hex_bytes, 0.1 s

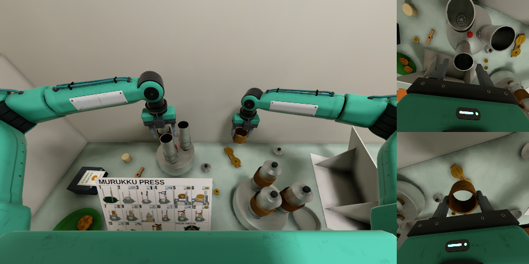R 215 505 452, 0 100 0, 100 0 -8, 66. L -139 405 365, 0 100 0, 99 0 14, 68. Base. Head 0 47. Camera 721, 0 73 68, 100 0 0

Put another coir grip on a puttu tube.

7E77187548008008006688187807BA8007F880182F800800800800800
